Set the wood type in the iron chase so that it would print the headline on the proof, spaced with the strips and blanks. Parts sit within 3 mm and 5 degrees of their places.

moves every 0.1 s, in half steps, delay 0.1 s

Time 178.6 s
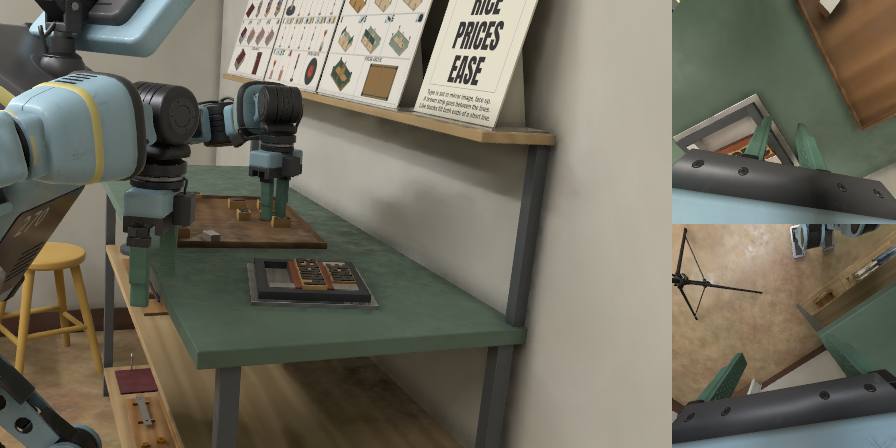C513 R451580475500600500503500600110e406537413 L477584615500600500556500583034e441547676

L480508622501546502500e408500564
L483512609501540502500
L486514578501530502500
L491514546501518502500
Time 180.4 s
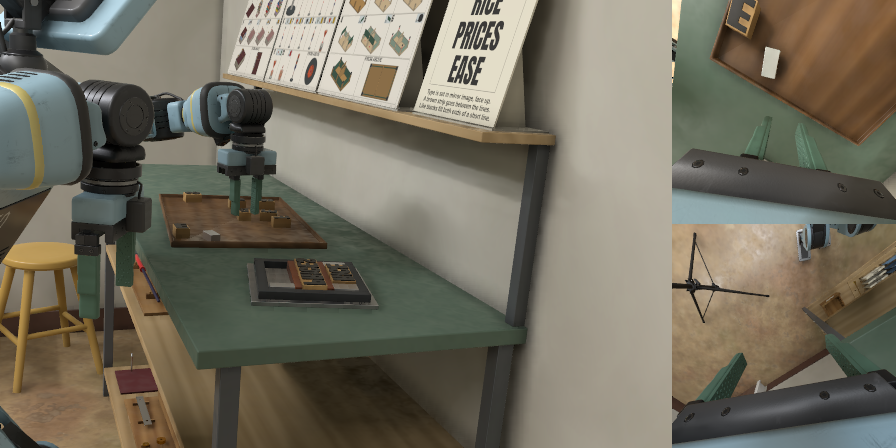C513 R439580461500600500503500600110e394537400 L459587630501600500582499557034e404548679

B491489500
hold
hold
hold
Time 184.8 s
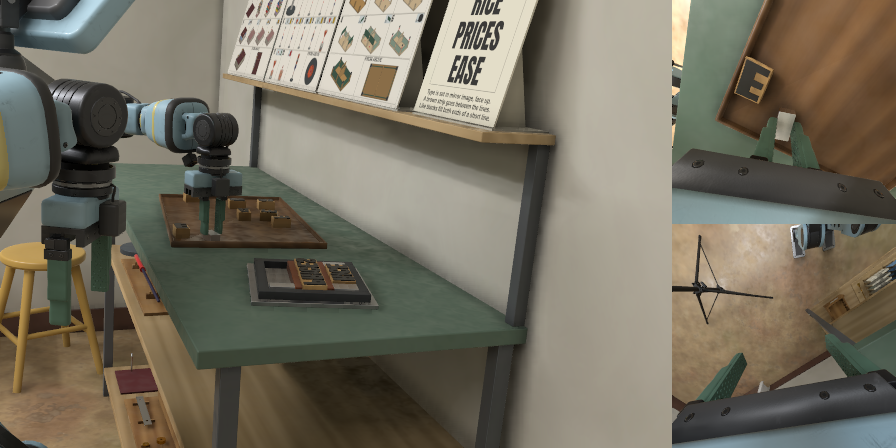C513 R435580456500600500503500600110e390537394 L443601641500600500583500556021e378548680

L505448493500494500500
L517456476500484500500
L532472456500472500500
L550486431500456500500
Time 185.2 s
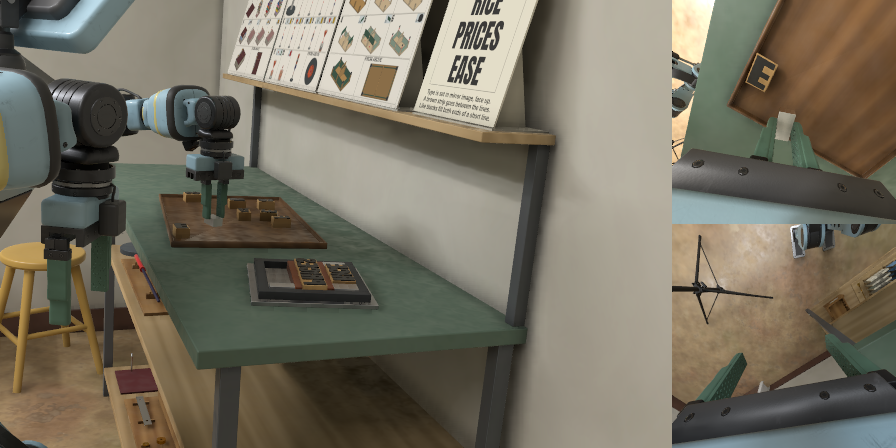C513 R435580456500600500503500600110e390537394 L444591638500600500579500561021e381547680

L565496411500444500500e609504466
L571500401500438500500
L573500400499434498500
L572502398499432498500
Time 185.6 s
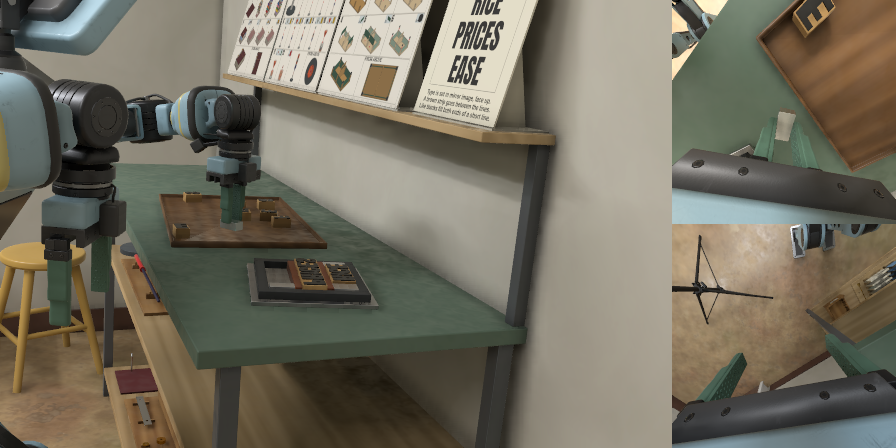C513 R435580456500600500503500600110e390538394 L457590621499600501550500587021e403549672

L572506398499434498500
L566510407499440498500
L558514419499448498500
L540514444499462498500
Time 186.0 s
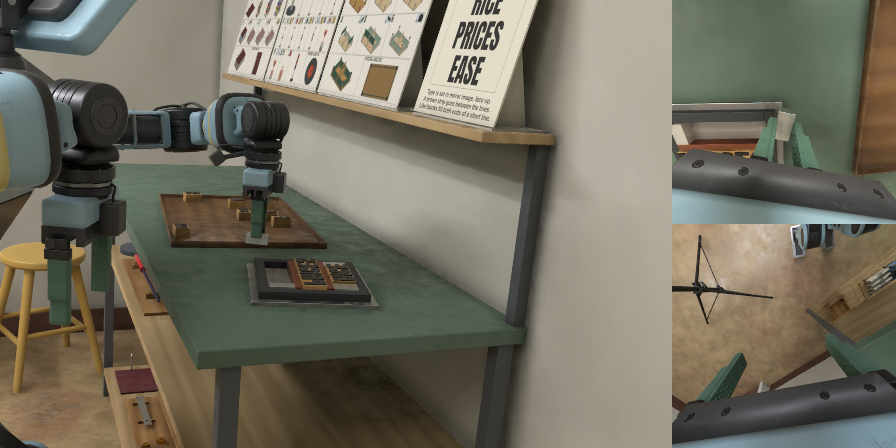C513 R435580456500600500503500600110e390538394 L473591599499600500504500600021e425550657

L522512470499478498500
L510508490
L503506497
L500502500500500500500
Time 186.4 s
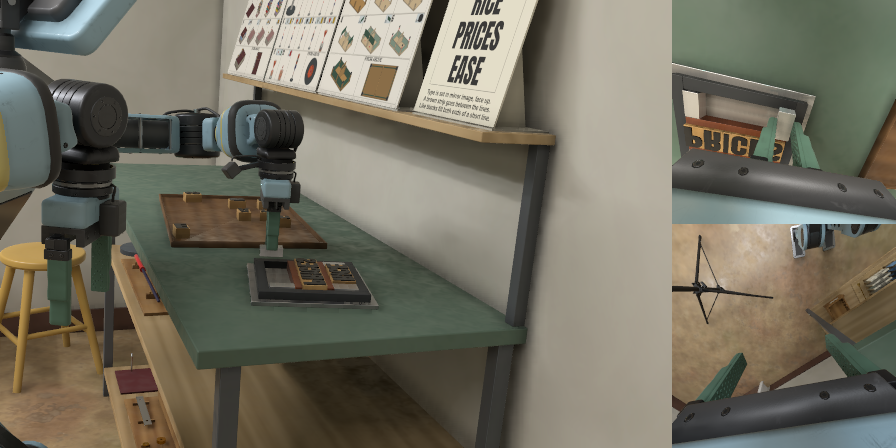C513 R435580456500600500503500600110e390538394 L479593591500600500485500599021e431552649

hold
hold
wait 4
L498500501
L497500503500498500500
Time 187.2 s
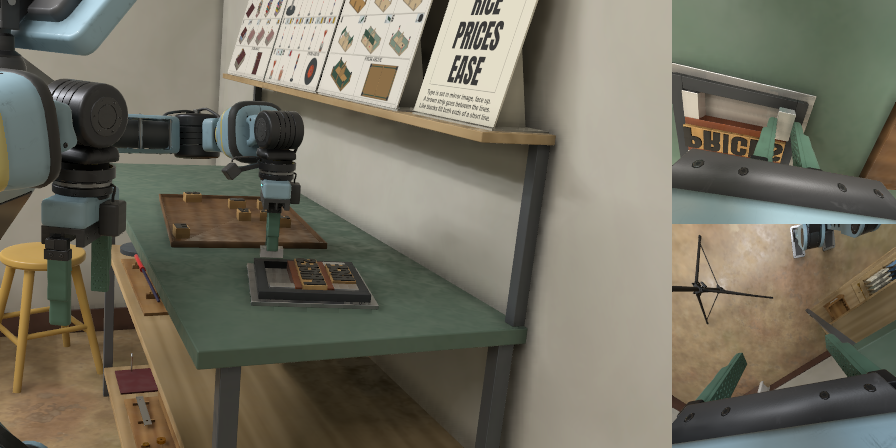C513 R435580456500600500503500600110e390538394 L479593591500600500485500599021e431552649

L496502501
L497506500
L500508500
L501508502
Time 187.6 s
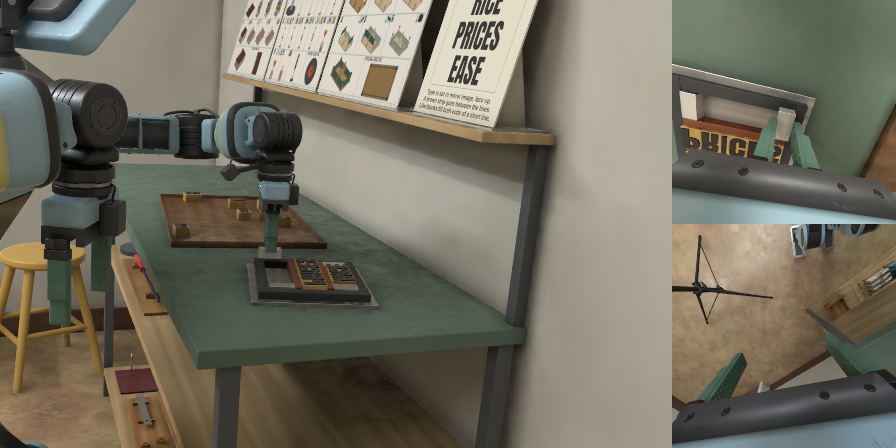C513 R435580456500600500503500600110e390538394 L478594591500600500484500599021e431552650

L500508500
L500510500
L503508500
L506504501
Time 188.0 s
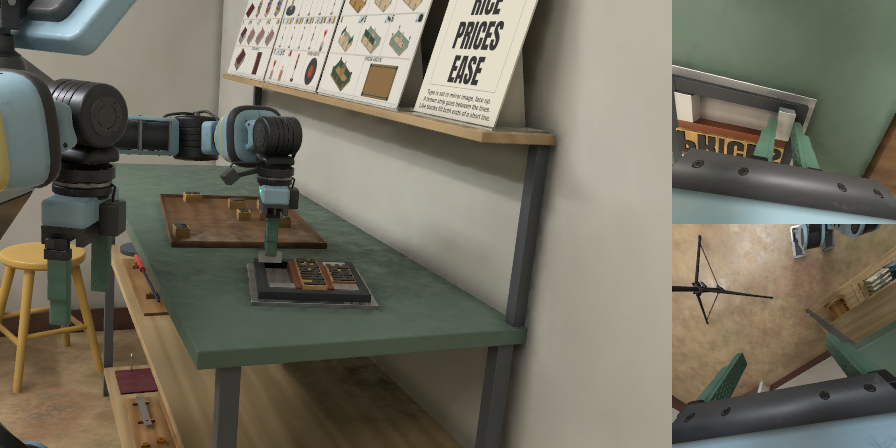C513 R435580456500600500503500600110e390538394 L478596591500600500484500599021e431553650

L508500501
L510500502
L510500502
L511500501
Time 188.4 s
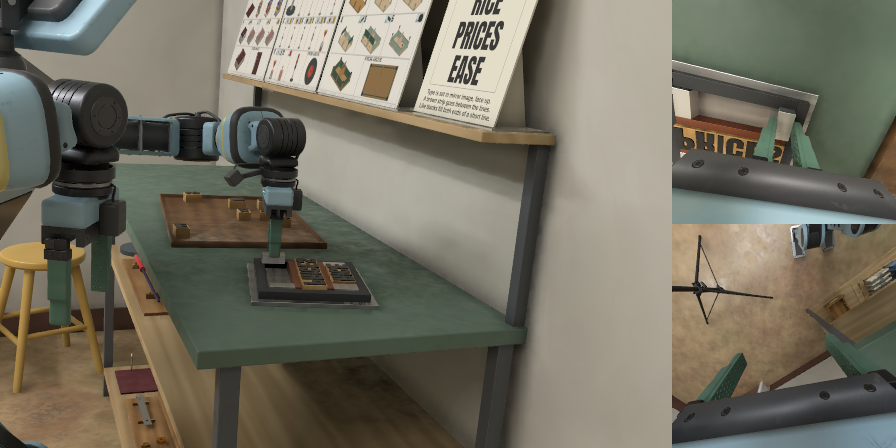C513 R435580456500600500503500600110e390538394 L480597592500600500484500599021e431553649

L507502499e503494495
L502506499e500494500
L498508501
L497508503
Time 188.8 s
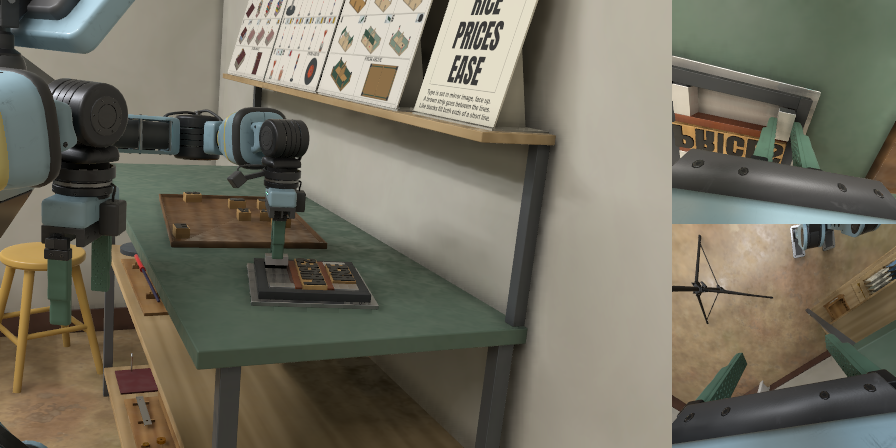C513 R435580456500600500503500600110e390537394 L481598592500600500484500599021e432552649

L500506503
L500508503
L500510503
L500510503
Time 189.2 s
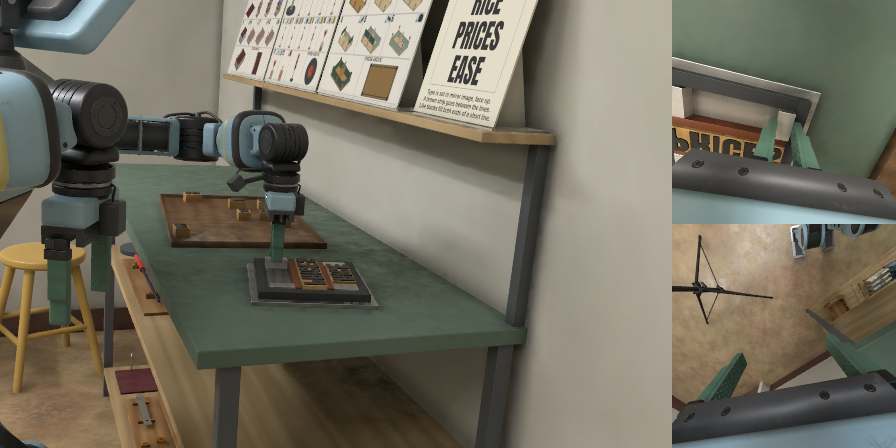C513 R435580456500600500503500600110e390538394 L481599592500600500484500599021e431553649

L500506503
hold
hold
L498502501500500500510
L498502501500500500506
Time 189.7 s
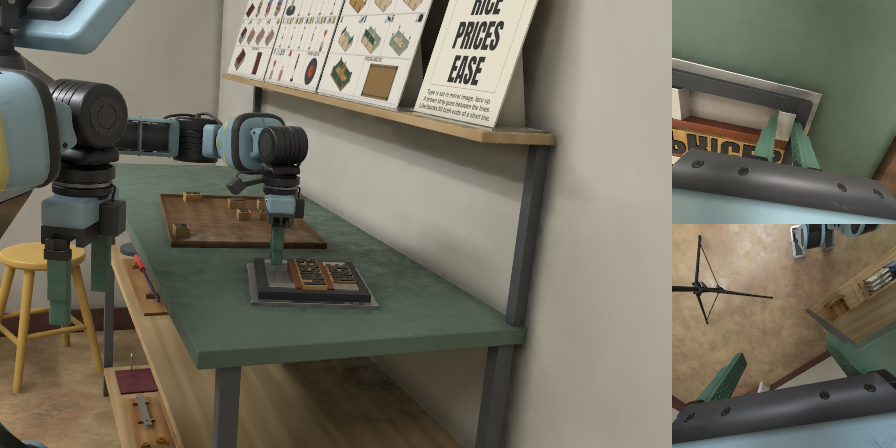C513 R435580456500600500503500600110e390538394 L481600592500600500484500599021e431554649

hold
hold
hold
hold
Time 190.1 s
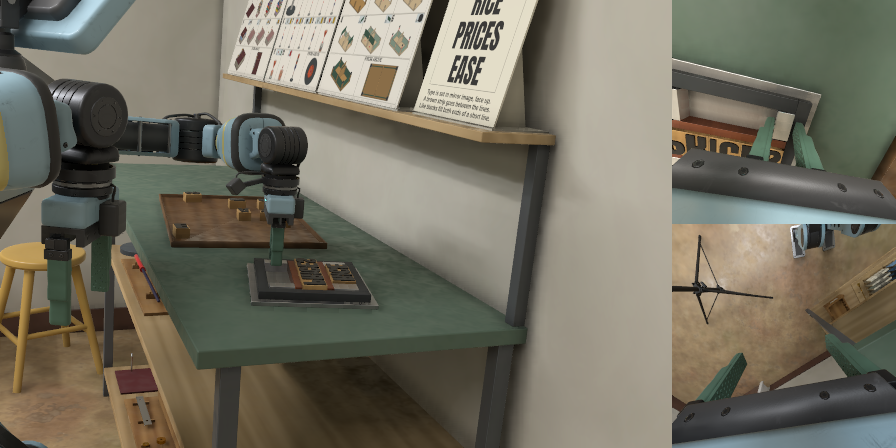C513 R435580456500600500503500600110e390538394 L481600593500600500484500599027e431554650

L500488500
L500476503
L499462514500506500500
L496456534500516500525
